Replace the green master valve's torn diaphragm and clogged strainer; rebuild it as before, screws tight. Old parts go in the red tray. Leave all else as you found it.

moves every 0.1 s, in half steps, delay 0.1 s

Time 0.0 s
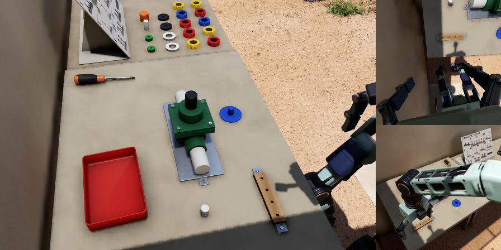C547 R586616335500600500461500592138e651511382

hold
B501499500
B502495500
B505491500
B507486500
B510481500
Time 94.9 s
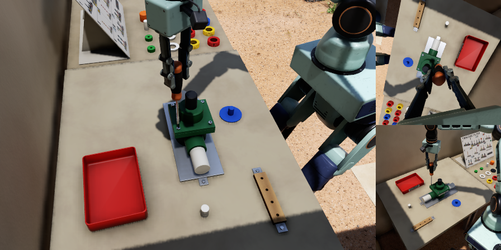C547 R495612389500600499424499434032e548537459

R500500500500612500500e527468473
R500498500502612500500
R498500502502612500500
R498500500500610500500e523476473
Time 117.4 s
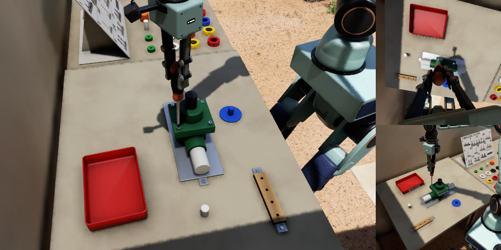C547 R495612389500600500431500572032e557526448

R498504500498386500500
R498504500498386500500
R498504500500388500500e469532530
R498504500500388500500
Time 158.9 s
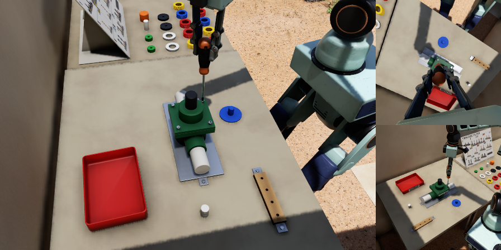C547 R512612414499600500583501444032e590512442

R500506500500392500500e492504519
R502506502500386500500
R500506502500388500500
R500506502500388500500
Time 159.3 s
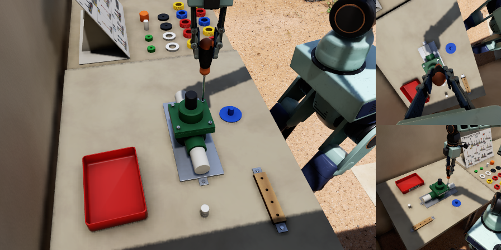C547 R512612414499600500599501514032e589512445

R500506502500388500500e487506530
R500506502500388500500
R500506502500388500500
R498506502500386500500e478516549
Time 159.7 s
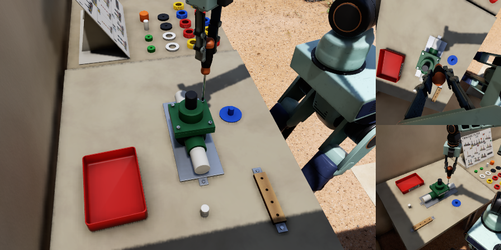C547 R513613414499600501557500582032e587513450

R498506502500386500500
R498506502500386498500e466528567
R498506500500388500500
R498504500500388500500e460538569
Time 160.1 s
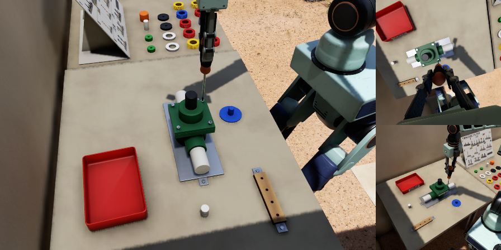C547 R512613415499600501477499597032e582517461

R498504502500388500500
R498504500500386500500
R498504500500386500500
R498504498500386500500e450558554
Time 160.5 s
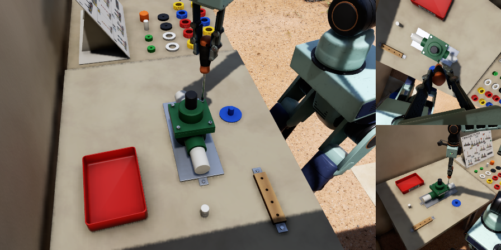C547 R512613415499600501418499557032e575525474

R498506500500386500500
R498506500500386500500
R498506498500388500500
R498506498500388500500e455562532
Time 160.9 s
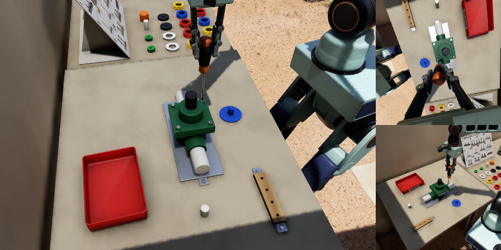C547 R512613414499600500406499467032e565537484

R500506500500386500500
R500506500500394500500
R500506500500432500500
hold
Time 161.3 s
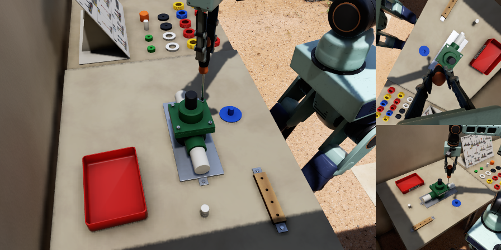C547 R512613414499600500459500409032e557548489

hold
hold
R498496500
R498486500
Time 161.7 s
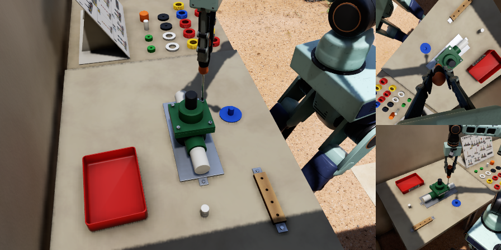C547 R512613414499600501469500405032e556550490

R498478500e500500500
R500474500
R498470502500504500500
R497468504500512500500
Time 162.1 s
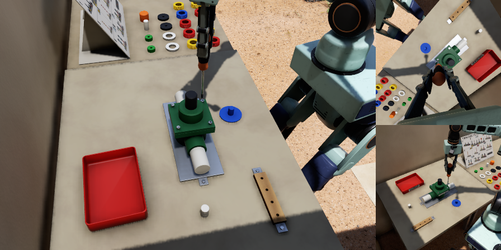C547 R512609414499600500469500405032e556549489

R493482511502532502500
R488500518504554502500
R481512524504574502500
R478516531504590503500e527464487
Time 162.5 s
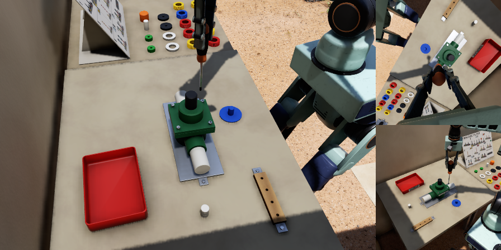C547 R510605416499600502448501415032e560544488

R478518535506598503500e526464481
R476516535506600503500e523462473
R476514533508600501500e514466468
R476514533508602499500e506472465
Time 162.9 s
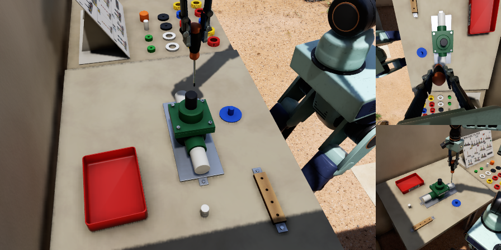C547 R506608423500600506408502461032e565537484

R476514533506602497500e500480466
R478512535506600497500e497486472
R478512535505600495500e491492477
R478514533505600495500e488498483
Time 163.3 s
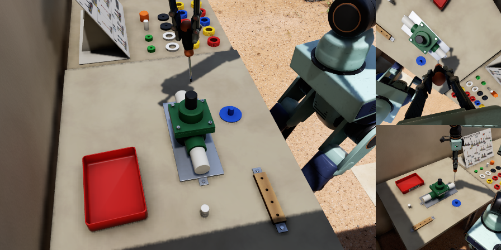C547 R500612431508599508410504544032e565532477

R476514533503602494500e487502490
R478512531501600494500e489504495
R478512531501600494500e494506501
R478512533501600494500e497504504
